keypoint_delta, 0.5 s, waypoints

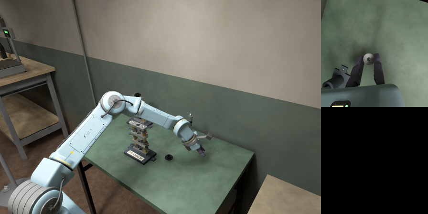R 172 709 830, 57 82 -4, -10 2 -99, 24. Base. Camera 767, -2 47 88, 100 5 0

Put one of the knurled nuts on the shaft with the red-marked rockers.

R330390525495501492505500540 B500500500
